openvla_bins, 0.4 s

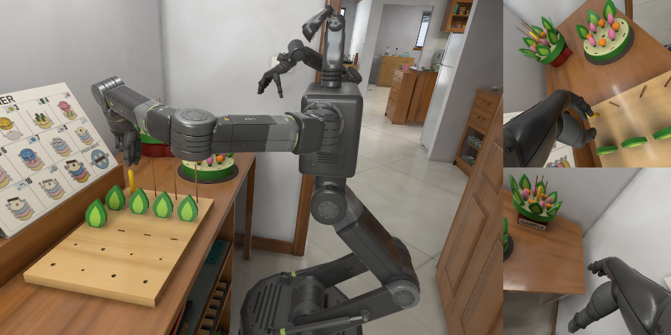R 86 -341 1443, -6 91 40, -81 -28 51, 96, tips 15 -12 123, 21 106 124, 4 106 125, -13 107 122, -28 104 102. L -367 -18 953, -6 99 14, 0 14 -99, 20, tips 15 -29 125, 24 -64 125, 6 -65 126, -10 -40 66, -21 -39 59. Base. Camera 536, 5 -91 -40

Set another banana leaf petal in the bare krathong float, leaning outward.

128 128 127 128 128 128 255 128 128 128 128 128 128 128 128 128 128 128 128 128 128 128 100 169 58 126 151 139 54 128 128 128 128 128 128 128 128 128 128 128 128 128 128 128 128 128 128
